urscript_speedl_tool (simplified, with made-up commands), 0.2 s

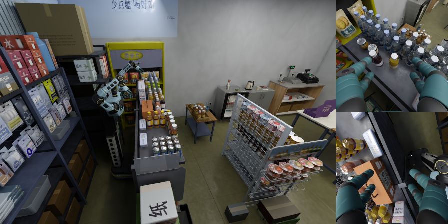R -439 635 1395, 22 97 -5, -95 22 23, 74, tips 18 -45 131, 19 45 131, -19 45 131, -19 -45 131. L -446 591 2333, 45 72 53, 76 0 -65, 82, tips 19 49 131, 19 -50 131, -19 -49 131, -19 49 131. Base. Camera 926, 0 50 86, 100 0 0

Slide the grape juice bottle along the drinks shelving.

right: speedl(in_tool([-0.009, 0.001, -0.001, 0.00, 0.00, 0.00]), a=5)
right: rq_move(86)
right: set_thumb([0.000, 0.000, 0.000])
right: set_index([0.000, 0.000, 0.000])
right: set_middle([0.000, 0.000, 0.000])
right: set_ring([0.000, 0.000, 0.000])
left: speedl(in_tool([0.003, -0.005, 0.008, 0.00, 0.00, 0.00]), a=5)
left: rq_move(69)
left: set_thumb([0.000, 0.000, 0.000])
left: set_index([0.000, 0.000, 0.000])
left: set_middle([0.000, 0.000, 0.000])
left: set_ring([0.000, 0.000, 0.000])
set_base([0.020, 0.146, 0.04])
